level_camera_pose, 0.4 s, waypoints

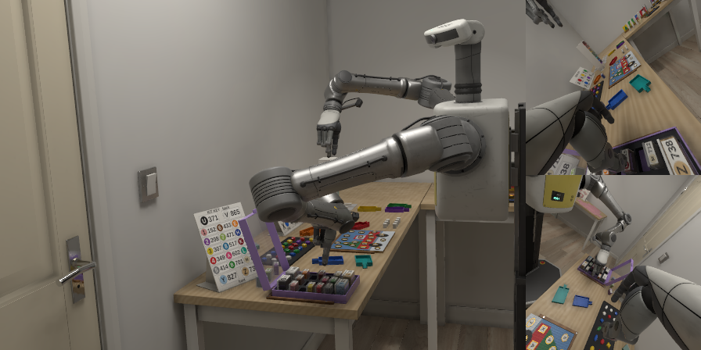R 223 263 2057, -1 100 0, -44 0 -90, 24, tips 14 23 134, 16 79 136, 7 47 80, -11 43 71. L 158 530 1729, -8 99 10, -10 9 -99, 38, tips 12 -13 134, 16 -88 135, 7 -47 80, -11 -43 71. Base. Camera 609, -1 16 99, 100 6 0
R556566764499600500456500410024t500500500i500500500m500500500r500500500 L540633682492599510490509401038t500500500i500500500m500500500r500500500 B500500500

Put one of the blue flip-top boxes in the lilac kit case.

R556566765499600500456499410024i501499500 L540633682491599510490509401039t500499500 B500402503
